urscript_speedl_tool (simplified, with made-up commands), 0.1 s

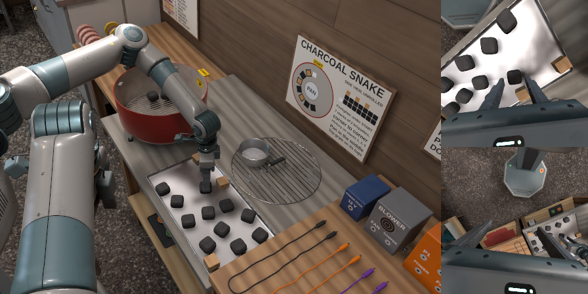R -200 592 372, 0 100 0, -1 0 100, 128. L -21 978 834, 0 100 0, -9 0 100, 57. Base. Camera 1034, 2 70 72, 100 -3 0

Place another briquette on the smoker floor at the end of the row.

right: speedl(in_tool([0.000, 0.000, 0.000, 0.00, 0.00, 0.00]), a=5)
right: rq_move(0)
left: speedl(in_tool([0.003, 0.003, -0.001, 0.00, 0.00, 0.00]), a=5)
left: rq_move(141)
set_base([0.000, 0.000, 0.00])
